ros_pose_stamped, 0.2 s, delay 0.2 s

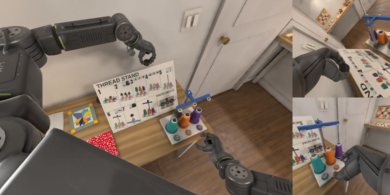R 365 -118 158, 18 62 -76, 96 -27 0, 24, tips 12 13 104, 12 64 105, 5 36 63, -8 34 55, -18 33 50. L 570 216 316, 4 7 -100, -69 72 2, 24, tips 13 -20 104, 20 -56 105, 6 -56 105, -9 -36 47, -18 -35 43. Base. Head 23 56. Camera 119 28 740, 51 22 -83, 39 -92 0
right_pose: {position: {x: 0.3649, y: -0.1180, z: 0.1580}, orientation: {x: -0.747, y: -0.568, z: -0.276, w: 0.208}}
right_gripper: {position: 0.0244}
right_thumb: {thumb_x: 0.0123, thumb_y: 0.0134, thumb_z: 0.1040}
right_index: {index_x: 0.0124, index_y: 0.0644, index_z: 0.1048}
right_middle: {middle_x: 0.0054, middle_y: 0.0363, middle_z: 0.0626}
right_ring: {ring_x: -0.0082, ring_y: 0.0338, ring_z: 0.0553}
right_little: {little_x: -0.0179, little_y: 0.0329, little_z: 0.0500}
left_pose: {position: {x: 0.5697, y: 0.2161, z: 0.3159}, orientation: {x: -0.373, y: 0.927, z: 0.027, w: 0.033}}
left_gripper: {position: 0.0238}
left_thumb: {thumb_x: 0.0133, thumb_y: -0.0196, thumb_z: 0.1043}
left_index: {index_x: 0.0198, index_y: -0.0565, index_z: 0.1053}
left_middle: {middle_x: 0.0056, middle_y: -0.0555, middle_z: 0.1051}
left_ring: {ring_x: -0.0089, ring_y: -0.0357, ring_z: 0.0469}
left_little: {little_x: -0.0184, little_y: -0.0352, little_z: 0.0426}
base: {forward: 0.0000, left: 0.0000, turn_left: 0.000}
head: {pan: 0.400, tilt: 0.976}

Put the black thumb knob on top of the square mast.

right_pose: {position: {x: 0.3649, y: -0.1181, z: 0.1582}, orientation: {x: -0.747, y: -0.568, z: -0.276, w: 0.208}}
right_gripper: {position: 0.0246}
right_thumb: {thumb_x: 0.0123, thumb_y: 0.0132, thumb_z: 0.1040}
right_index: {index_x: 0.0125, index_y: 0.0642, index_z: 0.1048}
right_middle: {middle_x: 0.0054, middle_y: 0.0364, middle_z: 0.0627}
right_ring: {ring_x: -0.0082, ring_y: 0.0338, ring_z: 0.0555}
right_little: {little_x: -0.0177, little_y: 0.0329, little_z: 0.0500}
left_pose: {position: {x: 0.5449, y: 0.0931, z: 0.3165}, orientation: {x: -0.371, y: 0.922, z: 0.047, w: 0.101}}
left_gripper: {position: 0.0085}
left_thumb: {thumb_x: 0.0133, thumb_y: -0.0326, thumb_z: 0.1018}
left_index: {index_x: 0.0192, index_y: -0.0516, index_z: 0.1040}
left_middle: {middle_x: 0.0054, middle_y: -0.0498, middle_z: 0.1031}
left_ring: {ring_x: -0.0086, ring_y: -0.0355, ring_z: 0.0470}
left_little: {little_x: -0.0180, little_y: -0.0351, little_z: 0.0426}
base: {forward: 0.0001, left: -0.0001, turn_left: 0.000}
